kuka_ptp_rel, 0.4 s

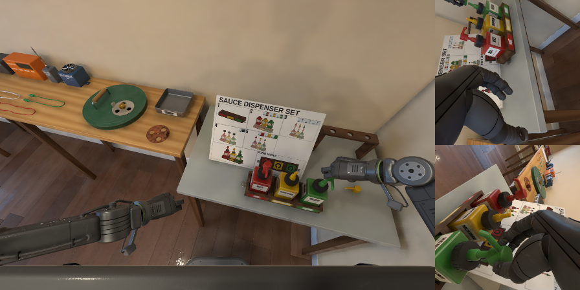R joints -23 50 18 112 83 -65 -82, 388 -368 218, 34 -10 -94, 27 96 0, 18, tips 13 23 104, 21 53 105, 5 54 105, -8 36 47, -18 35 43. L joints 18 68 -75 132 2 -34 8, 310 160 152, 41 11 -91, -26 97 0, 50, tips 12 -8 105, 20 -70 105, 5 -71 105, -8 -34 55, -18 -33 50. Torso joints 930. Base. Head 0 55. Camera 124 0 769, 57 0 -82, 0 -100 0

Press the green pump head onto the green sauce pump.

R: PTP_REL {A1 0.05, A2 -0.68, A3 -0.97, A4 0.49, A5 -2.99, A6 1.21, A7 5.69}
R: GRIP(3.3)
L: GRIP(50.1)
